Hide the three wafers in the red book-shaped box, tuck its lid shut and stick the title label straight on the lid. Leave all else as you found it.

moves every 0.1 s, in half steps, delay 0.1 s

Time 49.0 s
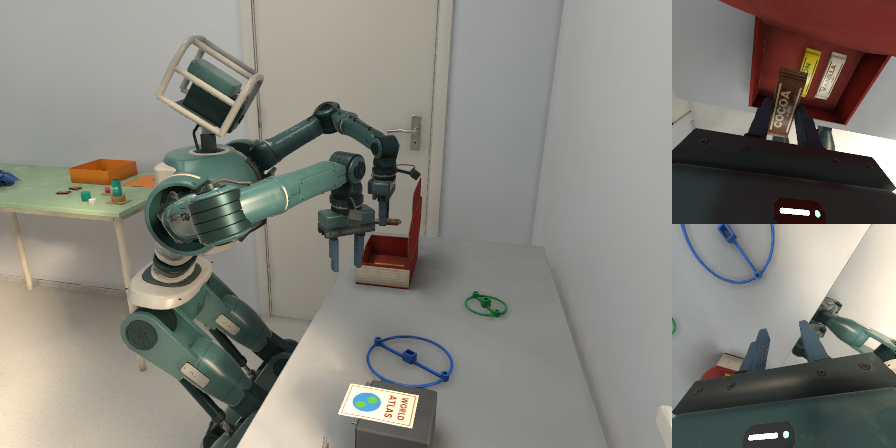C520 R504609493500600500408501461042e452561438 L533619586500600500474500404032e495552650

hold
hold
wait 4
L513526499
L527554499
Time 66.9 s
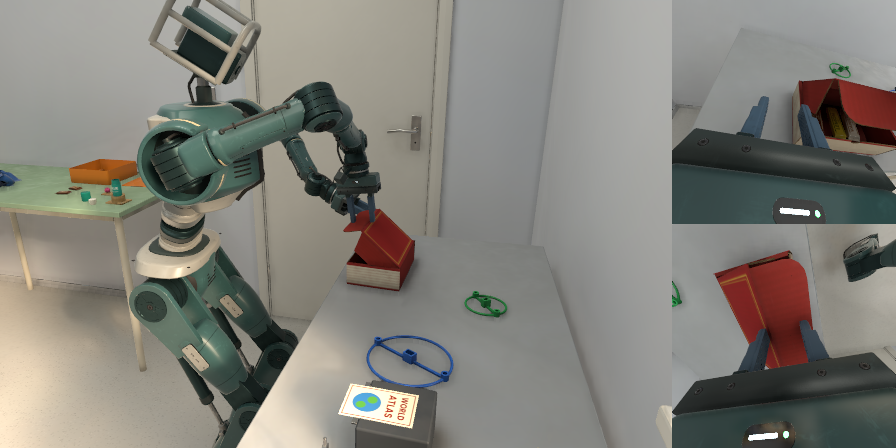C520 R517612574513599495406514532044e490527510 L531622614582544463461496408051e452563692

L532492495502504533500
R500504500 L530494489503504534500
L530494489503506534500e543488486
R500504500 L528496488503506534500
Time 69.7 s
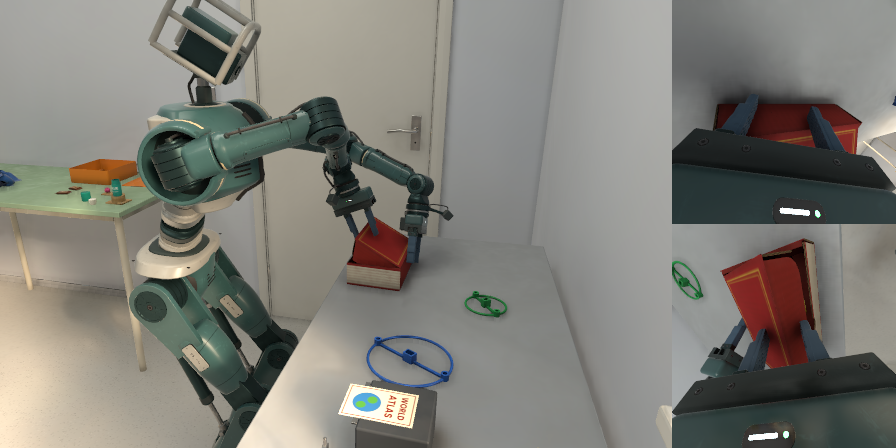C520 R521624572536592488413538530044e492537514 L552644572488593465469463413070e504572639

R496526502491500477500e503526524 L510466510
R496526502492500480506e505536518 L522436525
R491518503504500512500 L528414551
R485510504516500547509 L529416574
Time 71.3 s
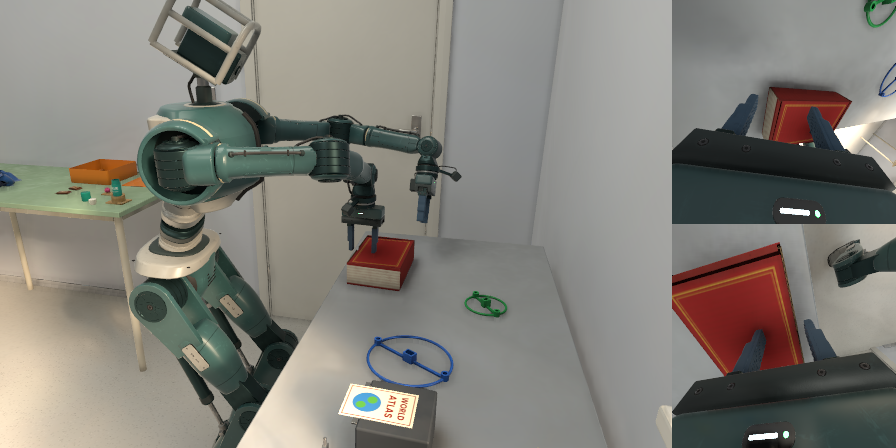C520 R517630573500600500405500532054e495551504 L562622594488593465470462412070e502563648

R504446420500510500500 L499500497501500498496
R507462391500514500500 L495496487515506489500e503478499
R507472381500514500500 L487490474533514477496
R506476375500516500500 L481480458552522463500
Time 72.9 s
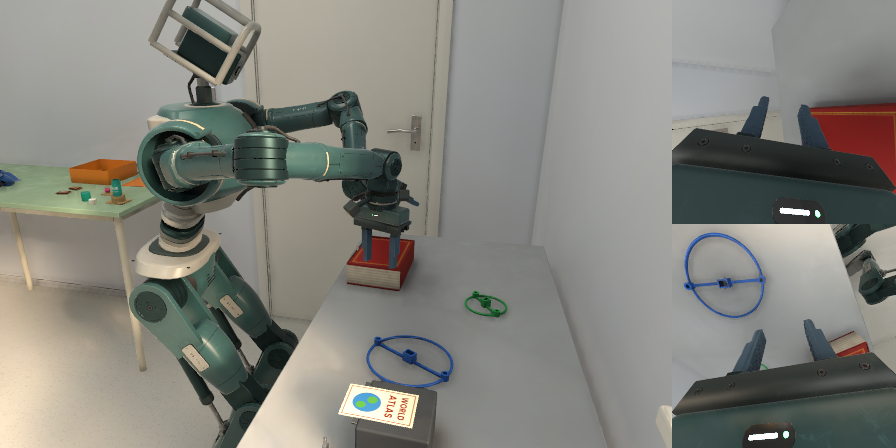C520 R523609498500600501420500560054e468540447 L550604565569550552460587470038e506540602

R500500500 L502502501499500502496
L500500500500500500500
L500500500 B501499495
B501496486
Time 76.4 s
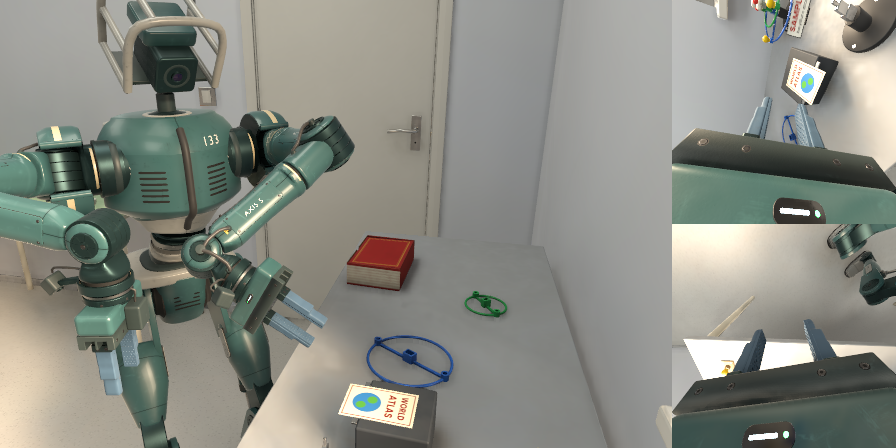C520 R422609400500600500499500600054e349540412 L491605419583550476452587514034e494541476

L521582490500502500500
L522586489
L522586489500502500500e495554494
L521576490500502500500e492544494
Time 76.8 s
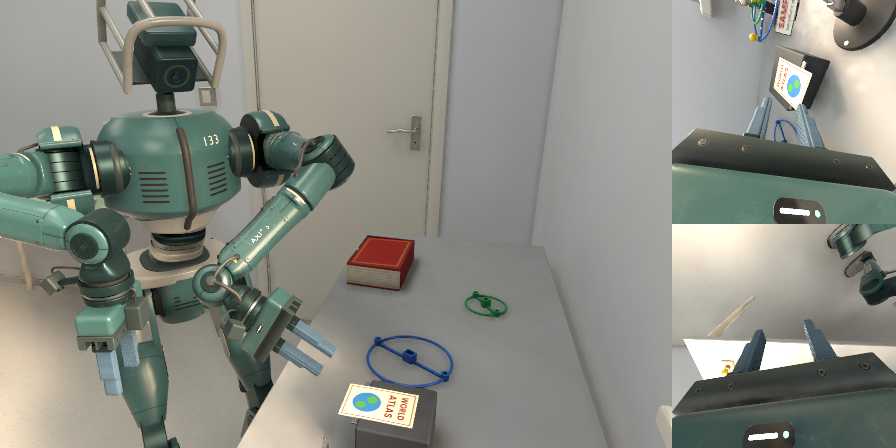C520 R422609400500600500499500600054e349540412 L496624417583550476452587514034e493553474

L515550493
L513524495
L528508490
L548502487500500500496e530512516
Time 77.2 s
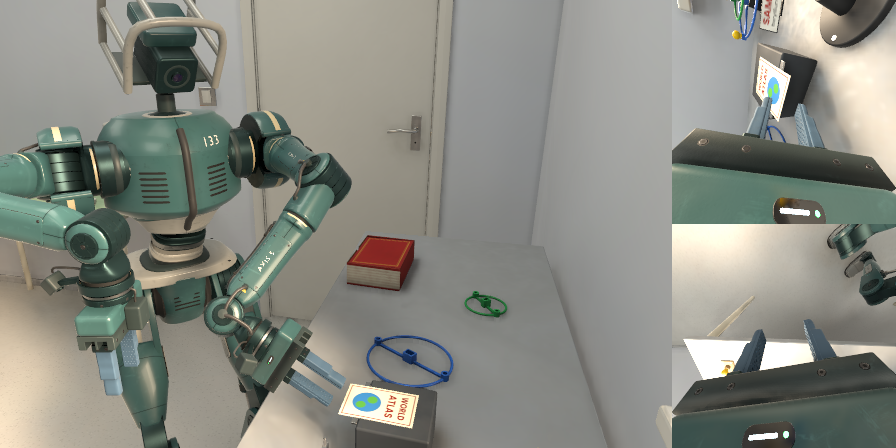C520 R422609400500600500499500600054e349540412 L500631415583550475452587515034e493557474

L538496490e529514515
L515494496500500500496
hold
L498498499500500500496
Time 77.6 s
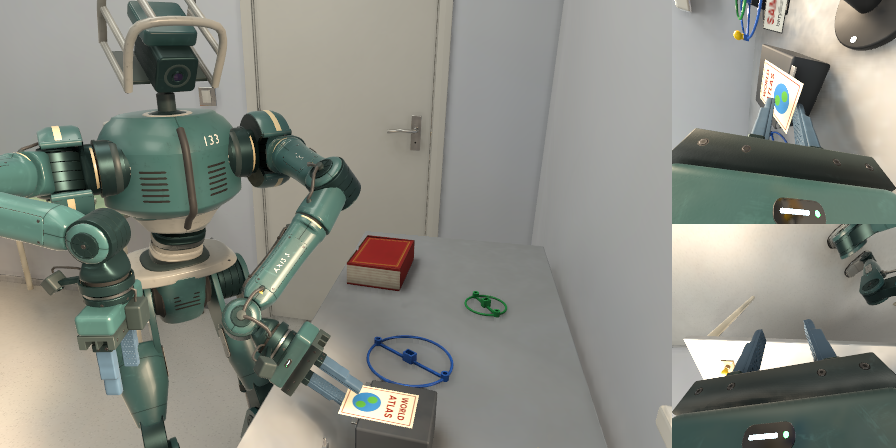C520 R422609400500600500499500600054e349540412 L505630414583550475452587515026e497559476

L500500500
L500500500499500502496
hold
L500500500500500500496
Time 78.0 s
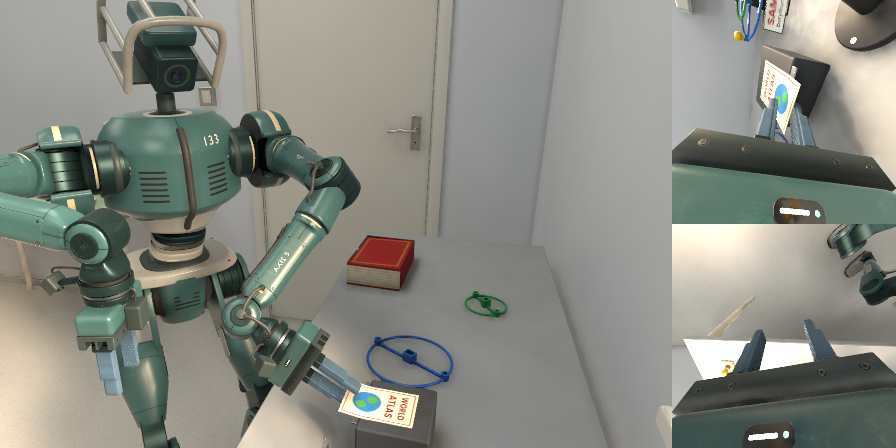C520 R422609400500600500499500600054e349540412 L505630414583550475452586514018e497559476

hold
L500500500500500500496
hold
L500500500500500500497
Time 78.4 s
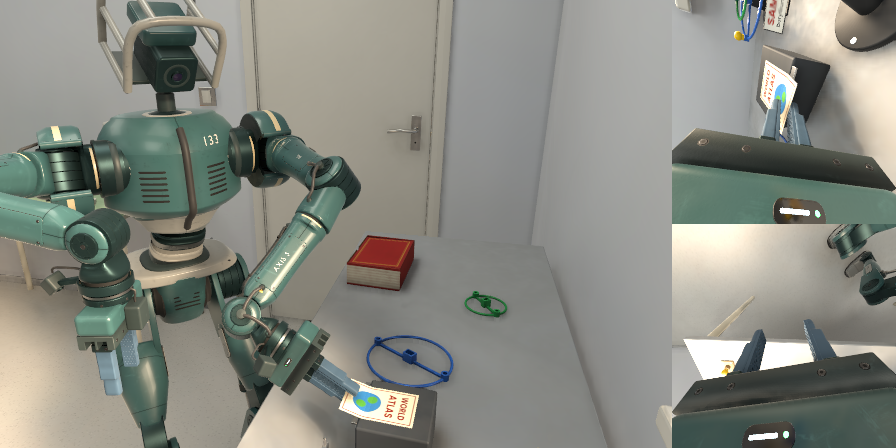C520 R422609400500600500499500600054e349540412 L505630414583550475452586514010e497559476

hold
L500500500500500500497
hold
hold
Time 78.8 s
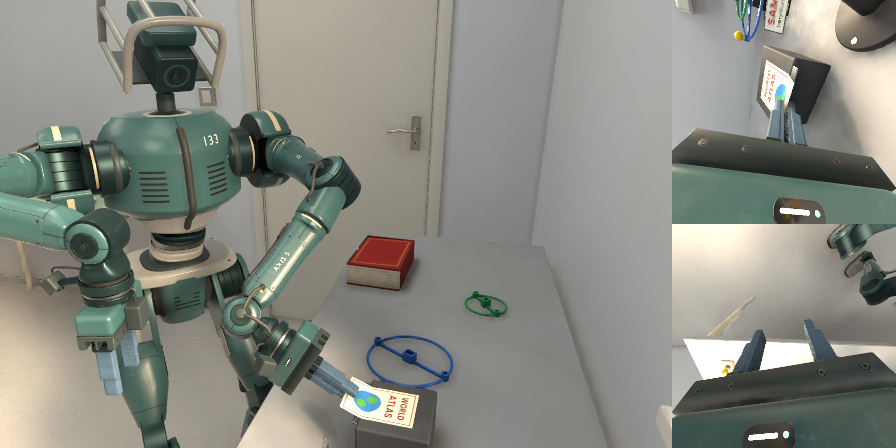C520 R422609400500600500499500600054e349540412 L506629414583549475453587514000e497558476

hold
hold
L493476503
L491442503
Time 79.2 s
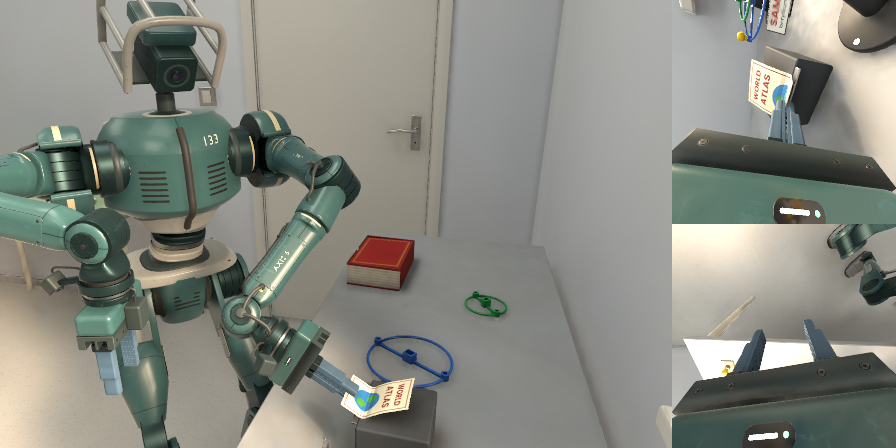C520 R422609400500600500499500600054e349540412 L505628414583550475452587515000e497557476

L493412503
R502498504500496500496 L492406504500502500500e514436512
R513496523500476500500 L490410508498510499500e518428520
R529494549500450500496 L489420512498524496500
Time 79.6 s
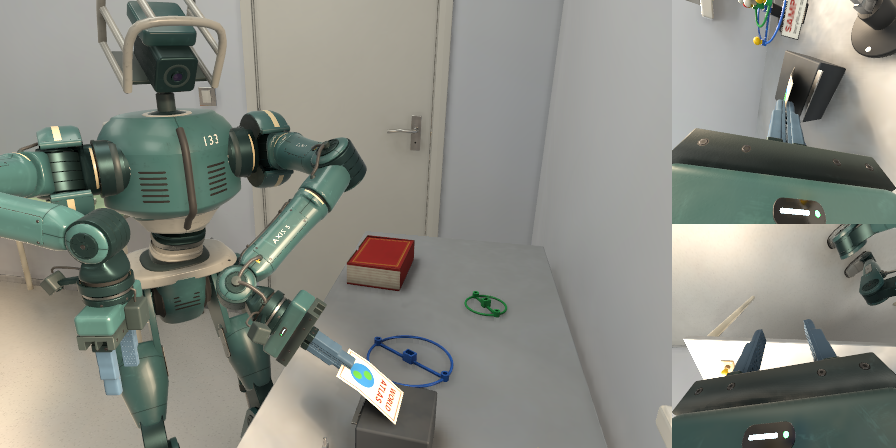C520 R422609401500600500497500600050e349540412 L503611414583550474452587515000e501544479

R544490577500424500496 L488448514496552492500
R553488592500406500496 L484474516492580490500
R557486597501398498496 L479496524494594491500e593480591
R559486601501396498496 L474502531493596493500e612518619
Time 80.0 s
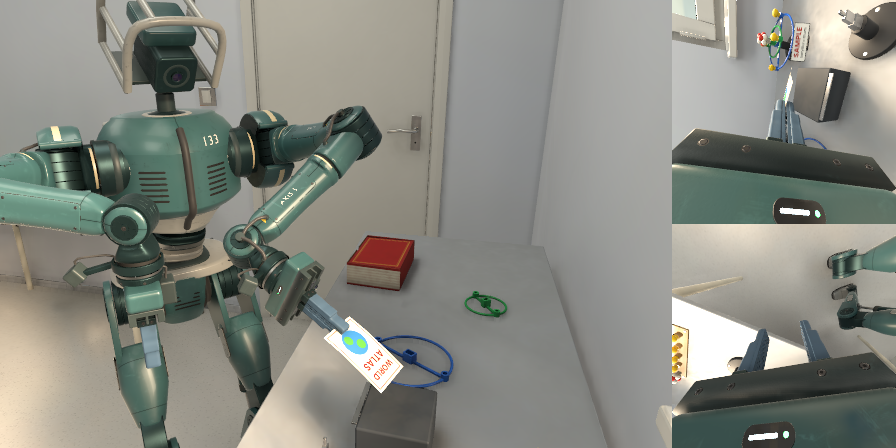C520 R431607417500600500443500582042e359539411 L500602418566545440466590529000e515535493

R559486601500398500496e575488503 L470504533493596495500e618554647
R558488599502398501496e582490508 L469504534495596497500e604570669
R552486590502406501496e577492512 L469500537495594497500e576556664
R546490581503418499496e567496512 L471502538496588495500
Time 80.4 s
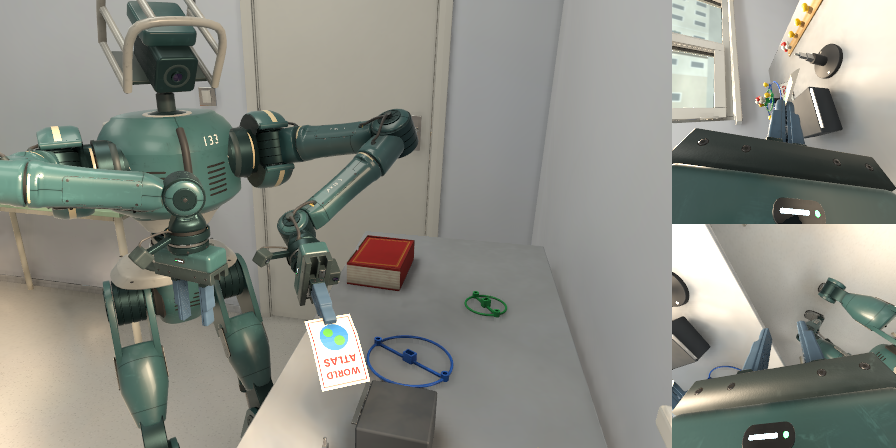C520 R443604438499600500403500523034e375537413 L494603425514541410493591540000e535546524

R534492560501436498496e553498512 L472504541499586497500
R522496539501458498496 L473506542502584497500
R514496522500476500496 L474508548505586496500
R506498509500490500496 L476510552506586495500
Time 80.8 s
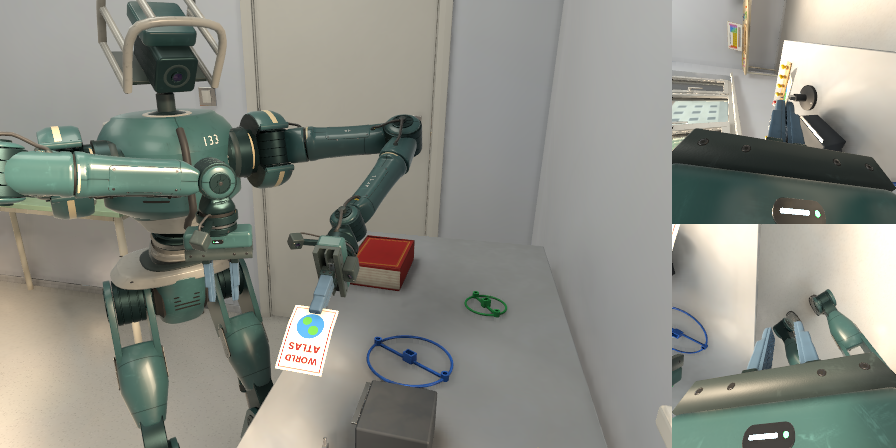C520 R450602449500600500402500482026e384537415 L488603434460541418519591536000e538550541

L479510556507588493500
L479508558508588491500
L479506556508586491500
L484504545506568492500
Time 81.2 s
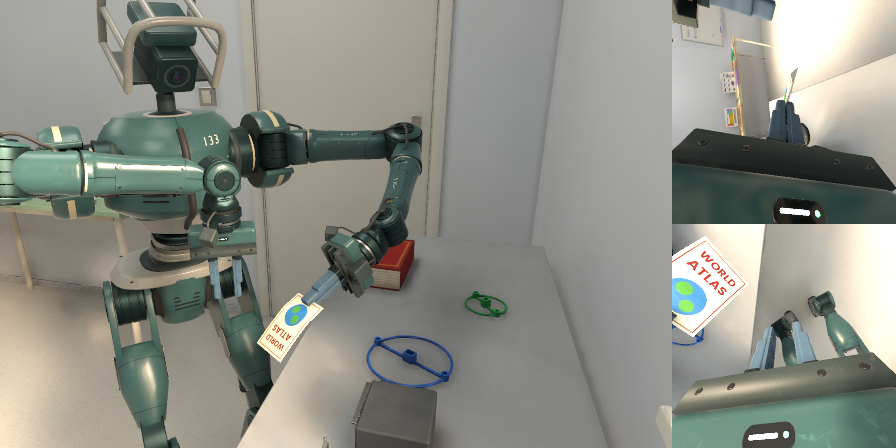C520 R450602450500600500402500479025e384537415 L483605447420548464544588519000e538552536

L490504529503546495500
L494502515501522498500
hold
hold
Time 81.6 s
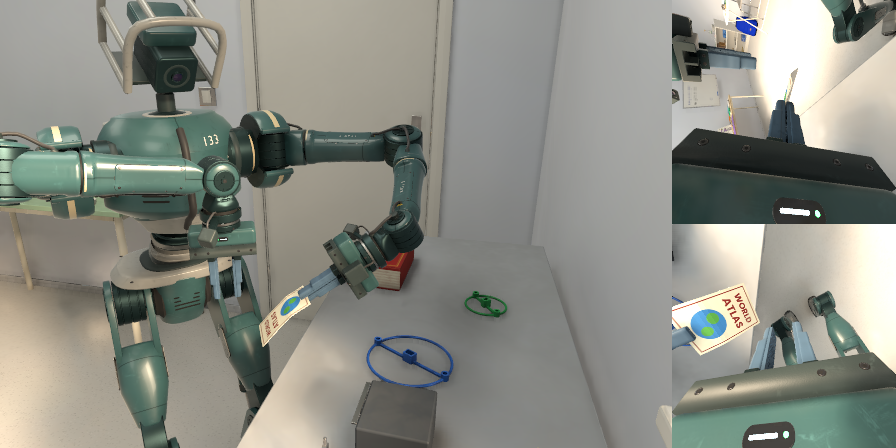C520 R450602450500600500402500480025e384537415 L482606451415550482549587510000e537552531

hold
B500501503
B501502510
R502500501 B501504520
B501507531
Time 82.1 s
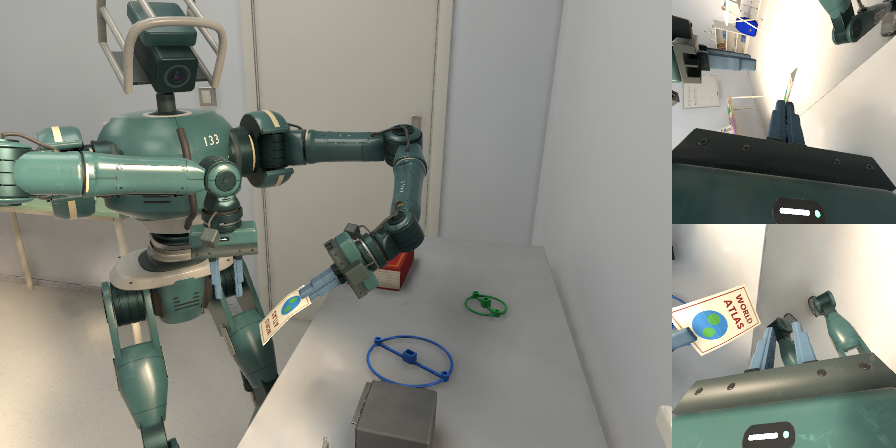C520 R452602451500600500402500478025e388537414 L484606452416550480549587511000e538552534

B502509540
B503511549
B503512556
B503514563
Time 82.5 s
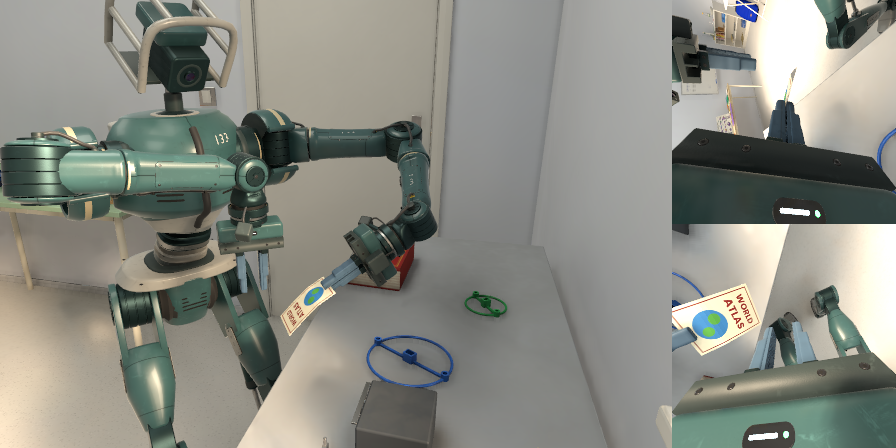C520 R467602460500600500407500464025e407537415 L498606466419550468547587518000e540552554

B503515570
B503517576
B503518579
B503518582
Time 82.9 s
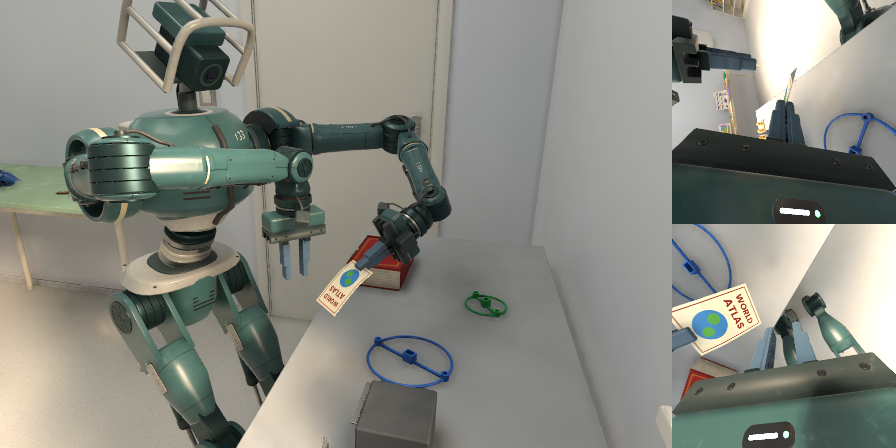C520 R484602474500600500415500448025e438537420 L513606486427550454543587526000e537552584

B504518585
B504518585
B504519584
B503519582
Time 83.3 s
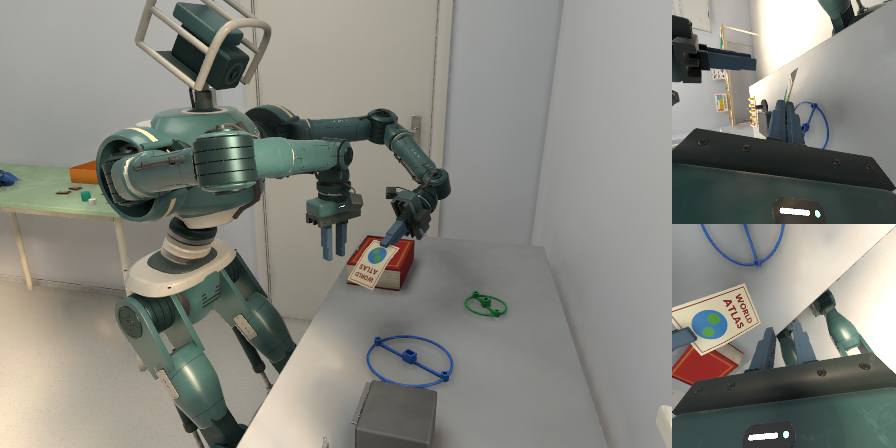C520 R503602501500600500432500426025e470537434 L529606520442550436534587537000e527552618

B503518580
B503516576
B503515570
B503514564
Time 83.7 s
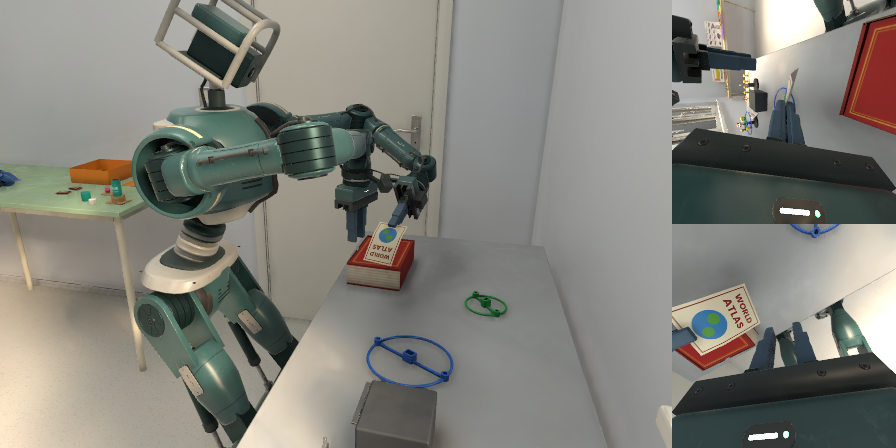C520 R512602523500600500448500414025e495537453 L533606547456550426526587543000e510552645

B503513558
B502511550
B502509540
B502507531
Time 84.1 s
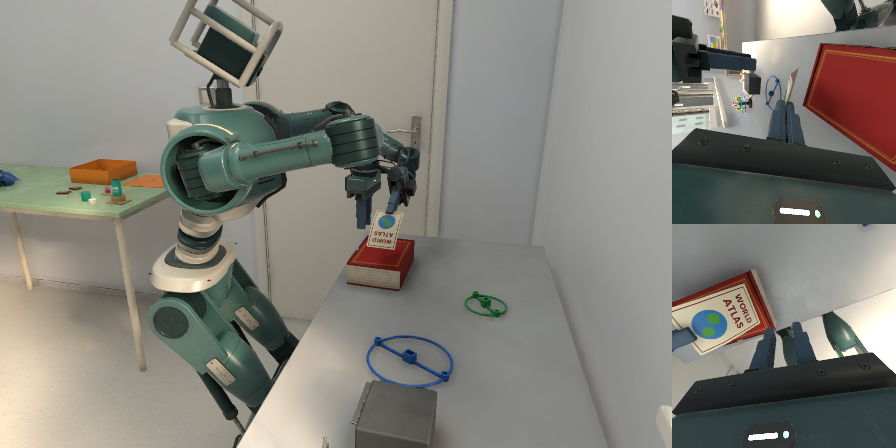C520 R516602542500600500462500407025e510537469 L533606569468550419519587546000e496552661

B501504522
B500502512
hold
hold
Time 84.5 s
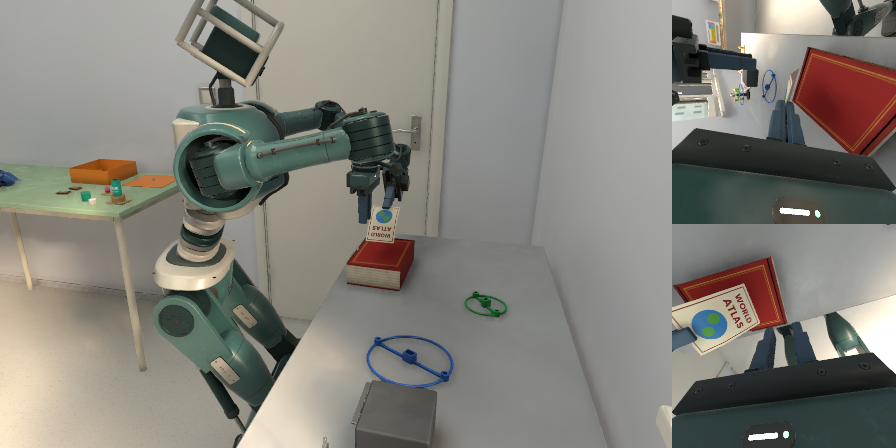C520 R517602549500600500468500405025e513537474 L532606576473550418516587547000e491552665

hold
hold
hold
hold
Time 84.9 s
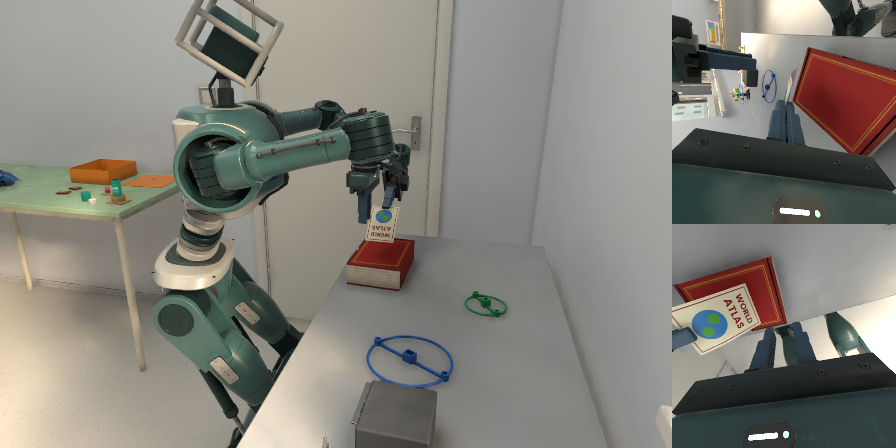C520 R517602549500600500468500405025e513537474 L532606576472550418516587547000e492552665

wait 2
L500514500
L499530502
L499538502502502501500
L499538502
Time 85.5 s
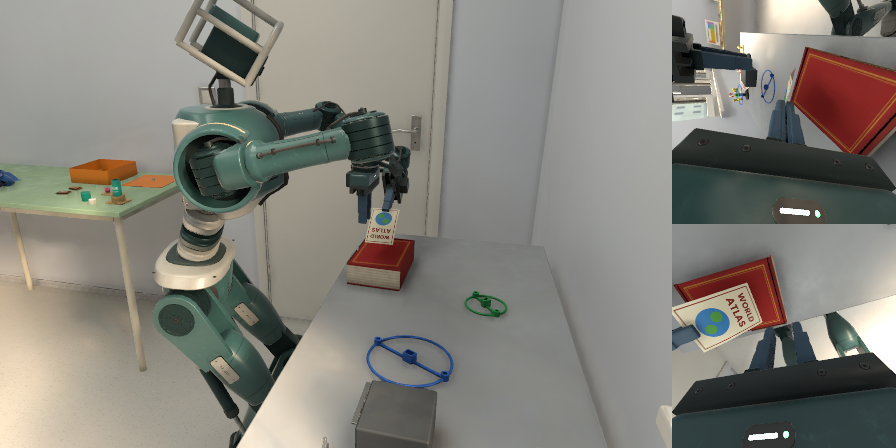C520 R517602549500600500468500405025e513537474 L532610577472550418516587547000e492554664

L499538502
R502504504 L499538504
R514524519 L501536506
R526548537 L503536507499502502500
